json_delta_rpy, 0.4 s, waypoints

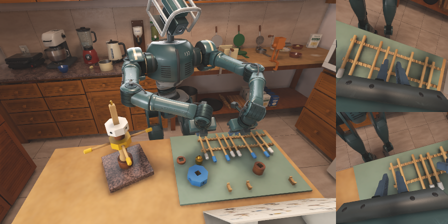R 447 7 99, -43 24 -87, 29 95 12, 21. L 488 160 88, -45 6 -89, 11 99 0, 21. Base. Camera 1003 -323 655, -79 24 -56, 31 95 -3

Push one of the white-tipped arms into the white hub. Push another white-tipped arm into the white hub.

{"right": {"position": {"x": 3.8, "y": 10.6, "z": -18.6}, "rotation": {"roll": 0.3, "pitch": 0.7, "yaw": 4.5}}, "left": {"position": {"x": -2.4, "y": 7.5, "z": -9.9}, "rotation": {"roll": -0.2, "pitch": 2.5, "yaw": -6.1}}, "base": {"forward": 0.0, "left": -0.1, "turn_left": 0.0}}
